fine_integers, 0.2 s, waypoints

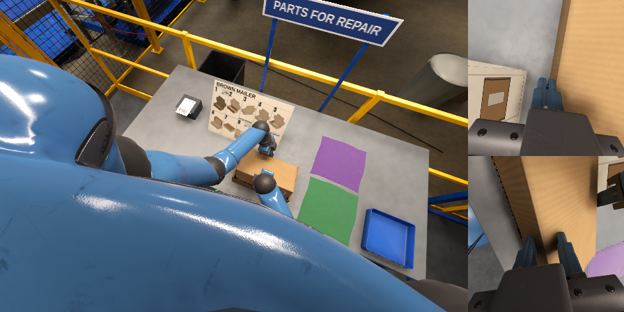R 349 -3 155, 36 0 -93, 93 1 36, 33. L 518 11 75, 1 -38 -93, -100 -1 -1, 2. Base. Camera 84 24 962, 36 17 -92, 42 -91 0
34918,-289,15500,20057,20323,3810,3280,51847,1080,7515,20262,-20014,4067,194,0,0,0

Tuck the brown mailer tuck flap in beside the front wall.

35097,-301,15192,19803,19964,4374,3177,51394,1114,7274,20184,-20002,3894,661,3,9,1
